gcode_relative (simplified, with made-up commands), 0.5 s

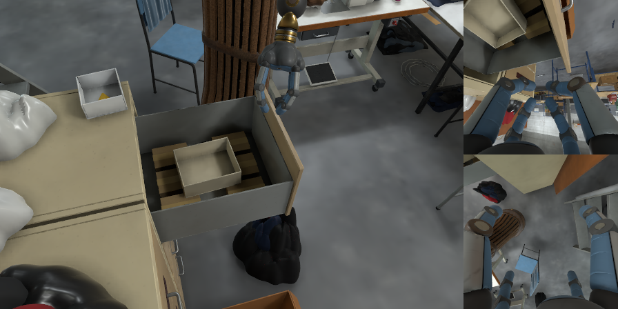R 535 -455 1663, 7 4 -100, -28 -96 -6, 195, tips 0 -110 179, 109 0 179, 0 109 179, -109 0 179. L 593 497 1376, 66 21 -72, -71 47 -52, 36, tips 0 28 179, 28 0 179, 0 -28 179, -27 0 178. Camera 1273 740 2091, -53 -29 -80, -50 87 2

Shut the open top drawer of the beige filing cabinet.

T1 G91 G1 X-0.2 Y-0.6 Z-0.1
T2 G91 G1 X-25.0 Y69.8 Z9.2 A1.4 B-0.8 C-10.2 S36.4
